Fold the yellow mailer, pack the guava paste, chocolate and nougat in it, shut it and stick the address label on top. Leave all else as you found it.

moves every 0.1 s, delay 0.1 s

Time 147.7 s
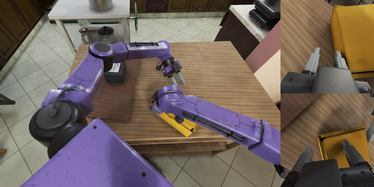C556 R521637327494590543566472570080e593582256 L555643357548562437420500440039e463584347 E540556

R499508499
R499502500493500501500
R499488500494500501500
R499474500493500502500e496487504
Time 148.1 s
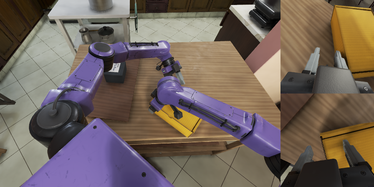C556 R520640327493596528567483572080e589582258 L555643358548562437420500440039e463584347 E540556

R499473500494500501500e497487503
hold
hold
hold
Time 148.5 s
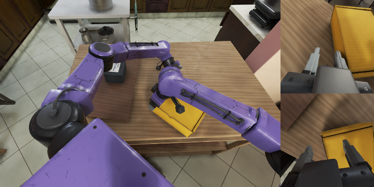C556 R520633327492597522567489573080e588578259 L555643358548561437420500440039e463584347 E540556

hold
hold
R502492499499508502460 L496481509494495501496
R505485498498516503460 L492463518488490502500
R511481497497522504460 L487447526483486503500
